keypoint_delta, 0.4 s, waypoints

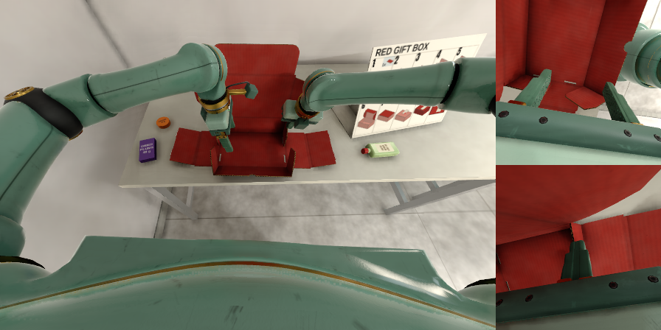R 149 445 406, -11 93 35, 99 13 -2, 0. L -54 394 315, 15 99 1, -3 1 -100, 79. Base. Camera 536, 0 88 48, 100 0 0

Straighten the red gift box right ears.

R501507503497500500506501499 L463526470464501498464503498 B500500500
